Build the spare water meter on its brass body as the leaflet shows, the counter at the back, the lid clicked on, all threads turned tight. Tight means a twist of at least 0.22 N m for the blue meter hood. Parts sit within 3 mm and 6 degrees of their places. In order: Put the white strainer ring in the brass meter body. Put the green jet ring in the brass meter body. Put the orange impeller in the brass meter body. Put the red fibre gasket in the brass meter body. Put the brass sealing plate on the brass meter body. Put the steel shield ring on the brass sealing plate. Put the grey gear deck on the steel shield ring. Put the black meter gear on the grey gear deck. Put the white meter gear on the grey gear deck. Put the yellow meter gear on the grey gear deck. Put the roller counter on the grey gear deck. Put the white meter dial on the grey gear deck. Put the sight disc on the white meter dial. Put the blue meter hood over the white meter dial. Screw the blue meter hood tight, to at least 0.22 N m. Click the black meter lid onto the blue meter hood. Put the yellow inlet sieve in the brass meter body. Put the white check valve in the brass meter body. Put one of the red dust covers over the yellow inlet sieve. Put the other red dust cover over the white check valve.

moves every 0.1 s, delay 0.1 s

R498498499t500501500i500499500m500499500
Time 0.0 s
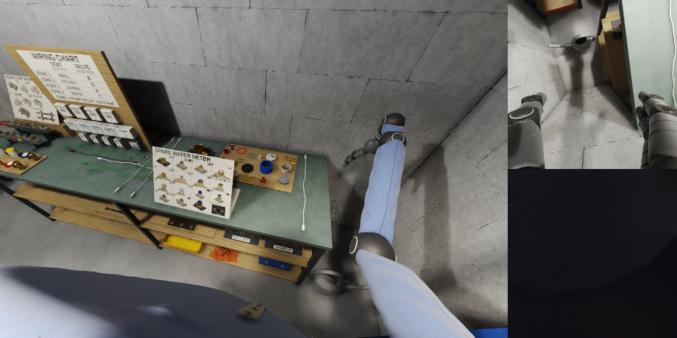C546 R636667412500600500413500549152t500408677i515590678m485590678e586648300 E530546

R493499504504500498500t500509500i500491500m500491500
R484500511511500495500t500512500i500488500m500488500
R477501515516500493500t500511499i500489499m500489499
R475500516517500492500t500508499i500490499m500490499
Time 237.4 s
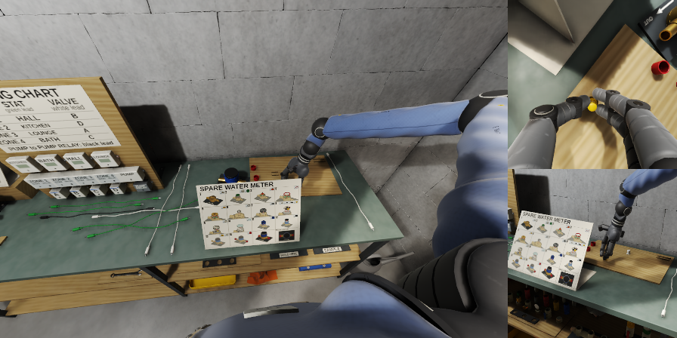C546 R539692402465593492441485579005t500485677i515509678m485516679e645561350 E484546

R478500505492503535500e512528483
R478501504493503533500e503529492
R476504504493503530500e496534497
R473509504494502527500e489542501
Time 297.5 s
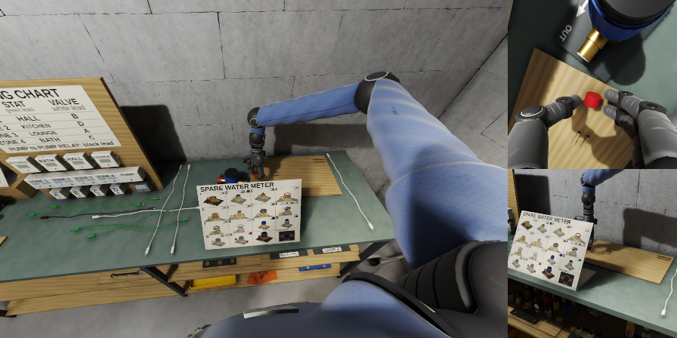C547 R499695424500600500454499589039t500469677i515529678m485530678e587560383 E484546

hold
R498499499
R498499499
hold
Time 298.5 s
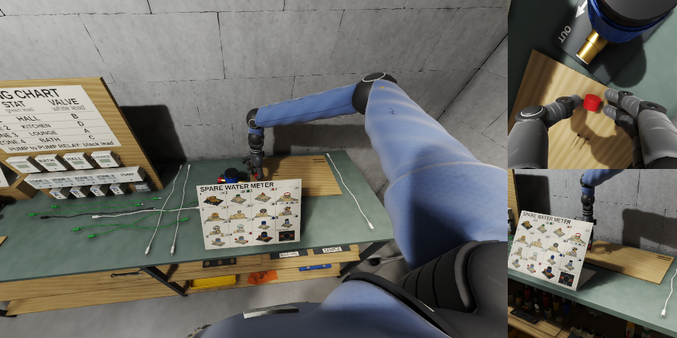C547 R497696424500600500453500588039t500469677i515529678m485530678e585562383 E484546

R499505499
R499503499
hold
R499499498
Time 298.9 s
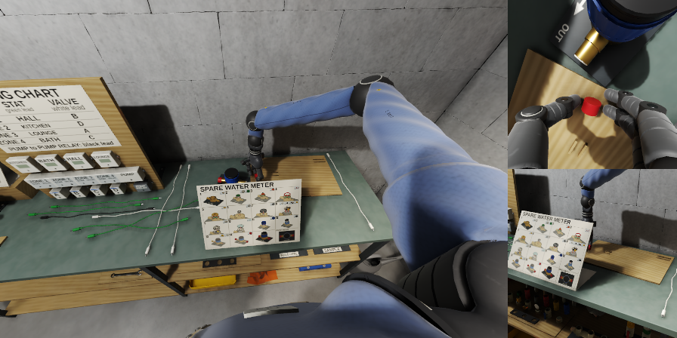C547 R497699424500600500453500588039t500469677i515529678m485530678e585563383 E484546

Rt500505500i500496500m500496500
Rt500506500i500490500m500490500
Rt500506500i500495500m500495500
Rt500506500i500495500m500495500
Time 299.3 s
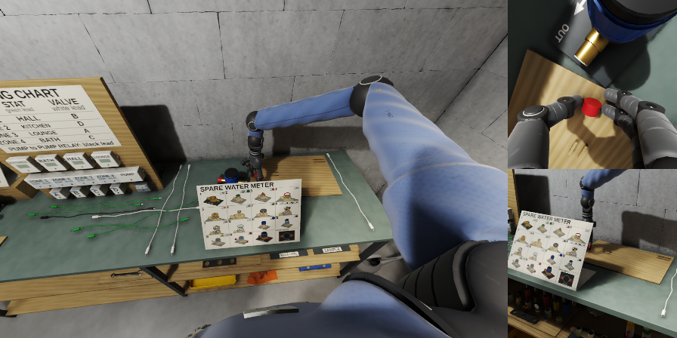C547 R497699424500600500453500588031t500472677i515526678m485526678e585563383 E484546

Rt500502499i500500499m500499499
Rt500504498i500497499m500496498
Rt500506497i500496498m500493497
Rt500507498i500496499m500493498
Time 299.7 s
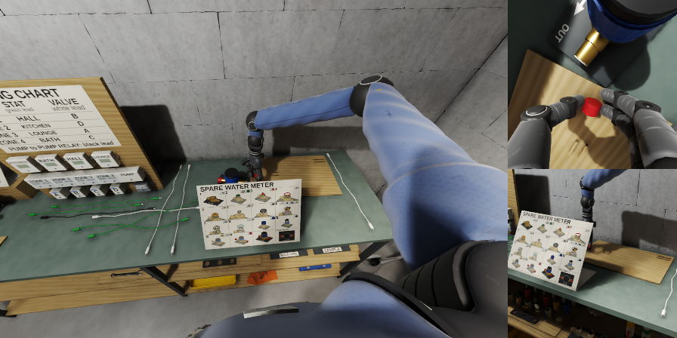C547 R497699424500600500453500588025t500475677i515522677m485524678e585563383 E484546

Ri500497499
Rm500493498
Rm500492498
R500496499i500499500m500491498
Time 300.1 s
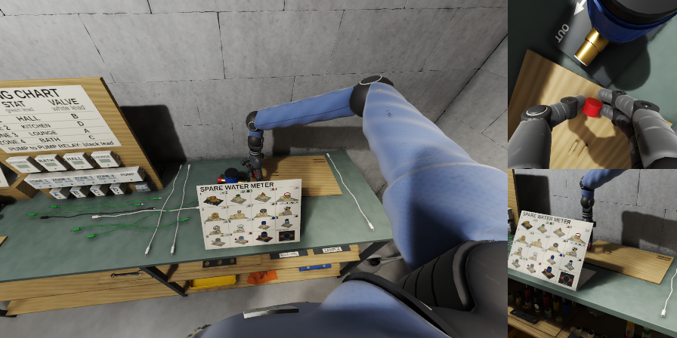C547 R497699424500600500453500588022t500477676i515518676m485524678e585563383 E484546

R500494499
R499490499
R499487499
R499490499
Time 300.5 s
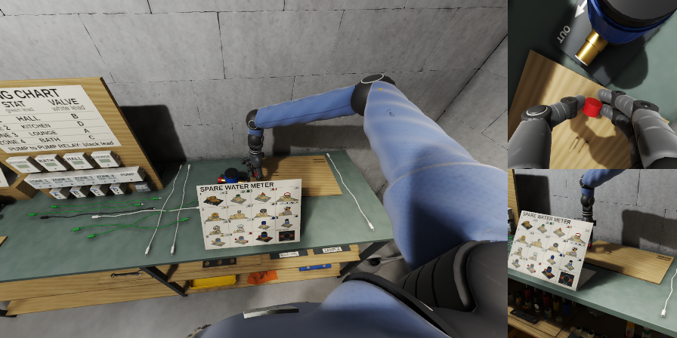C547 R497696424500600500453500588021t500477676i515517676m485524678e586561383 E484546

hold
hold
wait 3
R500498498
hold
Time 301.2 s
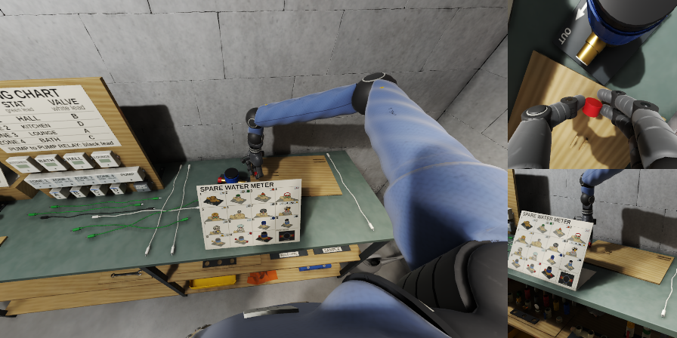C547 R497695424500600500453500588021t500477676i515517676m485524678e586561383 E484546

R500498499
R500498499
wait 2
R499497496500492500500
R499495493500482500500
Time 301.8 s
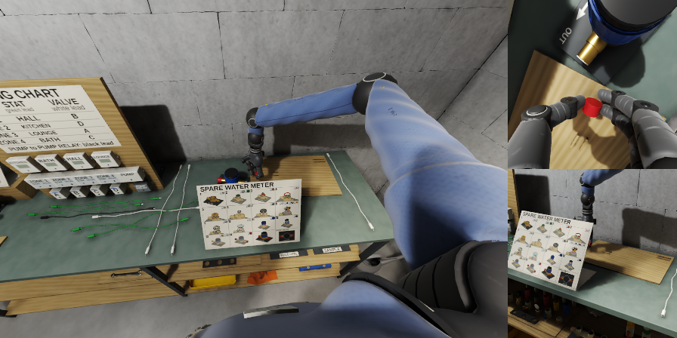C547 R498695424500600500452500588021t500477676i515517676m485524678e586561383 E484546

R499495491500472500500e498490501
R499496491500466499500e495487501
R499496492500462499500e493488503
R499497492500461499500e494489502
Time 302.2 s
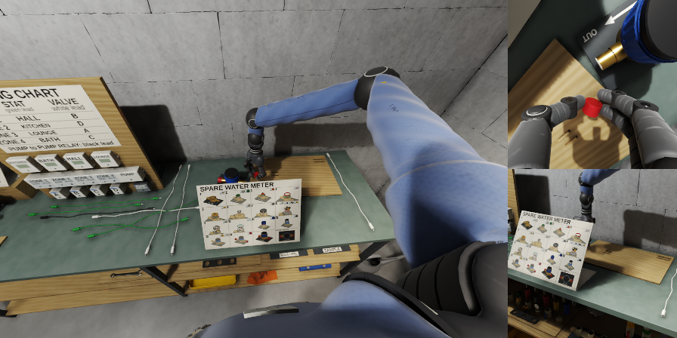C547 R497693421500600500424500565021t500477676i515517676m485524678e585556383 E484546

R499497493500460500500
R499497493500460500500e496489501
R500498493500461500500e495488501
R499498493500461500500e492488502
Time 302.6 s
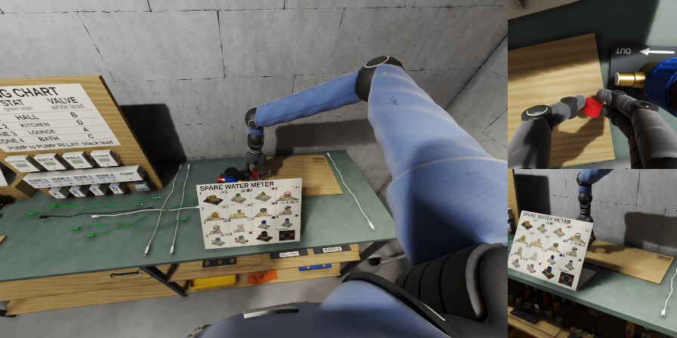C547 R497692418500600500401500511021t500477676i515517676m485524678e584550383 E484546

R499498494500460500500e492488501
R498499493500460500500e492489501
R498501492500460499500e498504501
R497497495500460500500e500504500
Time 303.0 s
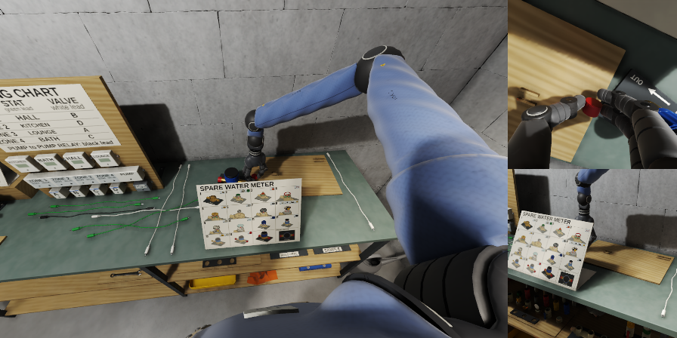C547 R497692416500600500411500454021t500477676i515517676m485524678e581544384 E484546

R498502493500461500500
R496503493500461500500e496504501
R494500495501461500500e498507501
R494504494500462499500
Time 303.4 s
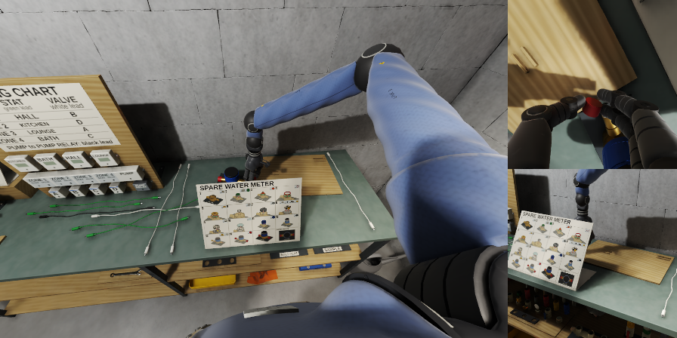C547 R496693413500600500458500409021t500477676i515517676m485524678e580545384 E484546

R493504494500466499500e492504502
R493503496501471500500e498510501
R493504495500479500500e499513501
R494503496500486500500e495506502
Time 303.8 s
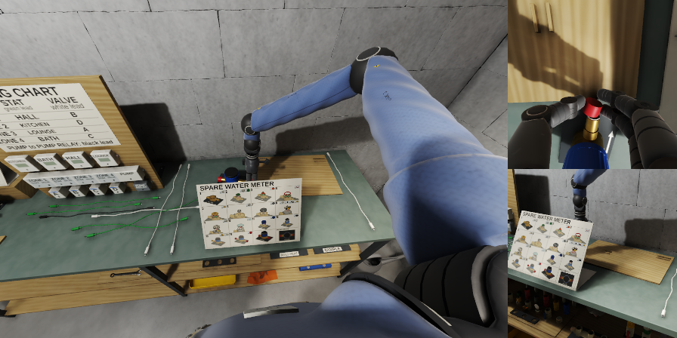C547 R494695412500600500504500400021t500477676i515517676m485524678e578548385 E484546

R495502496500492500500i500499500m500490497
hold
hold
hold
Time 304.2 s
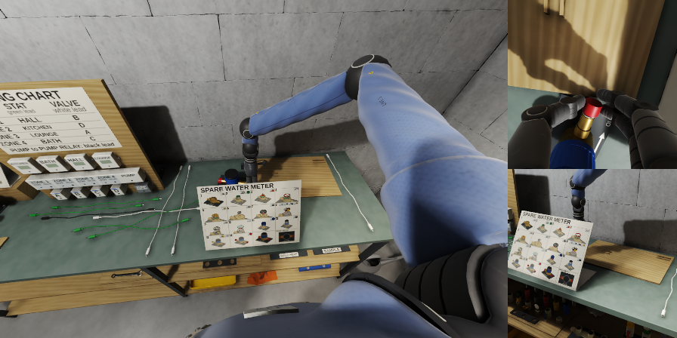C547 R492699411500600500515500401021t500477676i515516676m485524678e576550385 E484546

R497500500
R494502500
R493501499
R493499500
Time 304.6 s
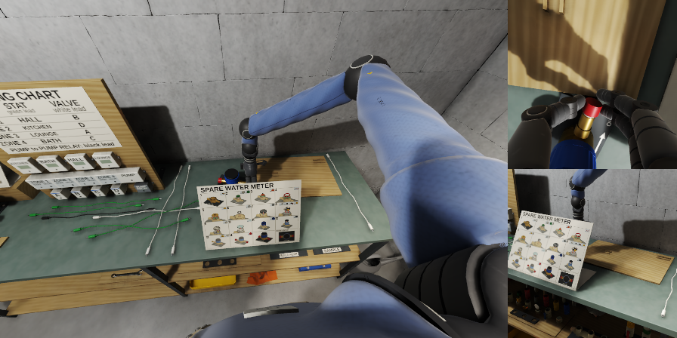C547 R490700411500600500514500401021t500477676i515516676m485524678e575551385 E484546

R491498501
R490498500
R490499500
R492499500
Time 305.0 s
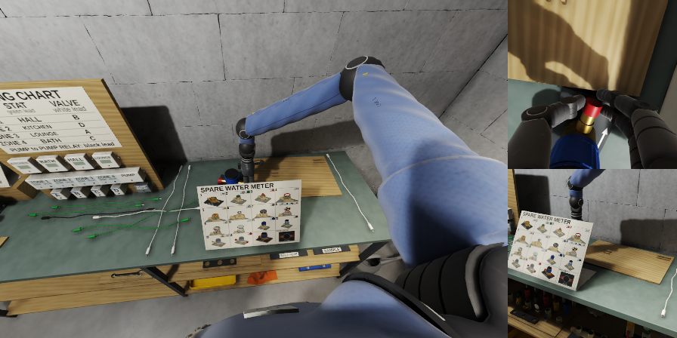C547 R487700412500600500514500401021t500477676i515516676m485524678e572551386 E484546

R495498499501500501500
R498498499
hold
hold
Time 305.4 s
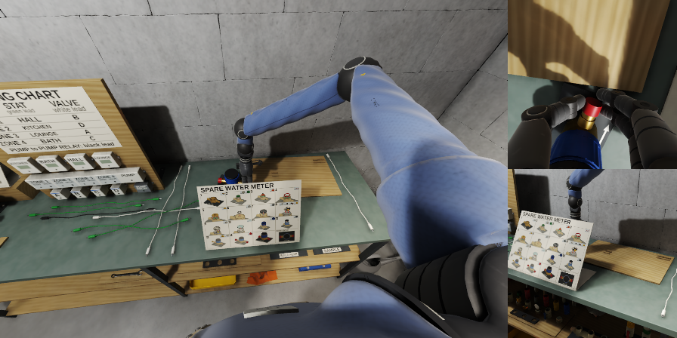C547 R486700412500600500514500401021t500477676i515516676m485524678e572552386 E484546

Rt500503499m500495498
Rt500499500m500499500
Rt500498500i500502500m500501500
Rt500497500i500503500m500503500
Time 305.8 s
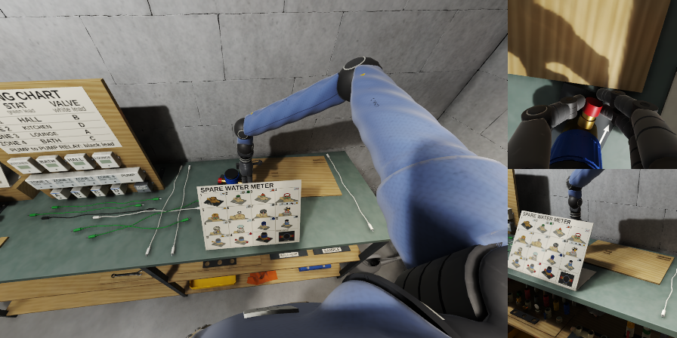C547 R485700412500600500514500401022t500476676i515516676m485524678e571552386 E484546

Rt500496500i500505500m500504500
Rt500496500i500508501m500504500
Ri500508501m500502500
Ri500506501
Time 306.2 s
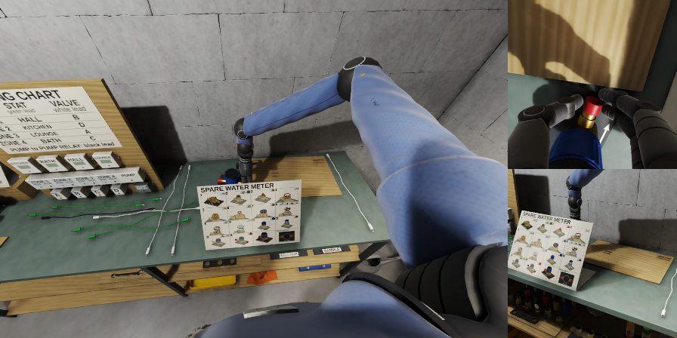C547 R485700412499600500514500401032t500471676i515523677m485529678e572552386 E484546

Rt500499500i500504501
hold
Ri500502501
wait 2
R499484499
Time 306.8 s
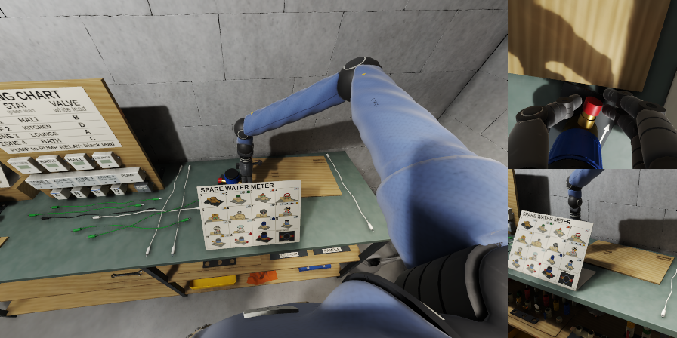C547 R485700412499600500514500401036t500470676i515528678m485529678e572552386 E484546

R499468499t500496500i500504500m500504500
R496459499t500487500i500513500m500512500
R493458499t500484500i500517500m500516500
R491456500499500499500i500513500
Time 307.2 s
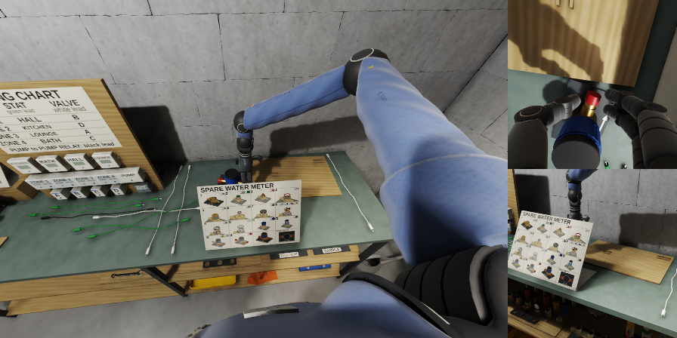C547 R484687412499600501514501401051t500462677i515536678m485536679e574543385 E484546

R489455501
R488456500e495476497
R489457500t500499500e495474496
R490460500
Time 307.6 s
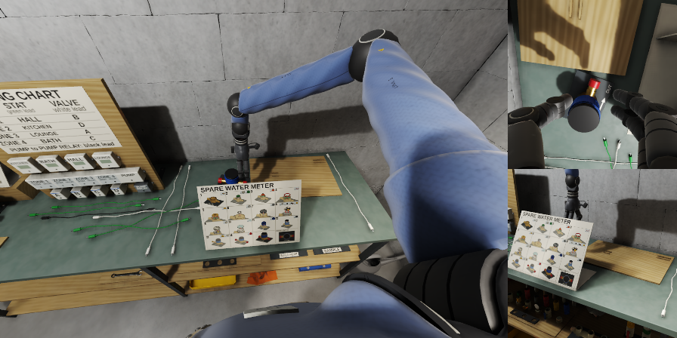C547 R480667412499600500514500401069t500454676i515545678m485545678e573530384 E484546

R491467500
R494483499
R498494499
hold
